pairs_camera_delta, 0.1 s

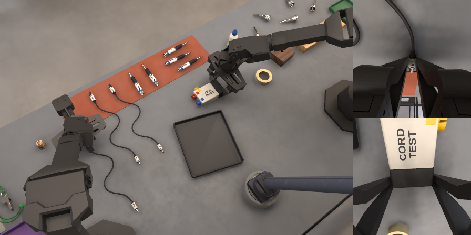R 148 -105 1095, -9 44 89, -56 -77 32, 58. L -290 70 986, -19 26 95, -82 48 -30, 11. Camera 936, 5 -45 -89

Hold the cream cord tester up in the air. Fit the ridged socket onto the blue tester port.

R: rotation rx=-0.1 ry=+0.1 rz=+0.0 grip=-5 | L: position x=+1 y=+1 z=-1 rotation rx=-0.4 ry=+0.1 rz=-0.1 grip=-10
